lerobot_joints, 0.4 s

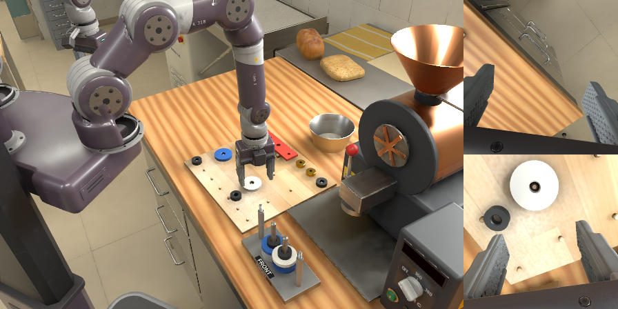R joints 36 50 27 99 -2 4 104, 333 -385 81, -1 1 -100, 67 -75 -1, 72. L joints -18 4 25 120 0 31 18, 336 100 315, 0 0 -100, 0 100 0, 94. Torso joints 934. Base. Camera -425 -744 847, 68 38 -63, 44 -89 -7
{"right_j1.pos": 35.7, "right_j2.pos": 50.4, "right_j3.pos": 27.3, "right_j4.pos": 98.6, "right_j5.pos": -1.7, "right_j6.pos": 4.4, "right_j7.pos": 104.3, "right_grip.pos": 77, "left_j1.pos": -17.8, "left_j2.pos": 4.0, "left_j3.pos": 24.9, "left_j4.pos": 120.0, "left_j5.pos": -0.1, "left_j6.pos": 31.2, "left_j7.pos": 17.9, "left_grip.pos": 100, "t1.pos": 934.0, "forward.pos": 0.0, "left.pos": 0.0, "turn_left.pos": 0.0}

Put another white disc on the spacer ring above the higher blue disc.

{"right_j1.pos": 29.3, "right_j2.pos": 56.5, "right_j3.pos": 26.2, "right_j4.pos": 92.9, "right_j5.pos": 1.4, "right_j6.pos": 4.8, "right_j7.pos": 109.7, "right_grip.pos": 77, "left_j1.pos": -17.9, "left_j2.pos": 3.9, "left_j3.pos": 24.9, "left_j4.pos": 120.1, "left_j5.pos": 0.0, "left_j6.pos": 31.2, "left_j7.pos": 17.9, "left_grip.pos": 100, "t1.pos": 934.0, "forward.pos": 0.0, "left.pos": 0.1, "turn_left.pos": 0.0}
